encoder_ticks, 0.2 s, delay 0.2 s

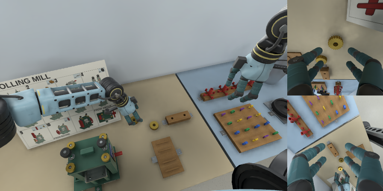R joints 130 100 -113 126 -85 107 58, 333 -399 1130, 0 0 -100, -87 50 0, 43, tips 18 -30 131, 19 30 131, -19 30 131, -19 -30 131. L joints 81 9 -108 77 -86 51 66, 466 -78 910, 0 -34 -94, 100 1 0, 56, tips 19 36 131, 19 -36 131, -19 -36 131, -19 36 131. Torso joints 792. Base. Camera 126 -23 1486, 60 -17 -78, -28 -96 0
3526,3182,767,3483,1079,3265,2712,43,18,-30,131,19,30,131,-19,30,131,-19,-30,131,2970,2154,817,2925,1066,2623,2803,56,19,36,131,19,-36,131,-19,-36,131,-19,36,131,792,0,0,2048

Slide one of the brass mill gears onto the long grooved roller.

3526,3182,767,3483,1079,3265,2712,44,18,-30,131,19,30,131,-19,30,131,-19,-31,131,2914,2113,804,2848,1053,2587,2773,56,19,36,131,19,-36,131,-19,-36,131,-19,37,131,792,0,0,2048
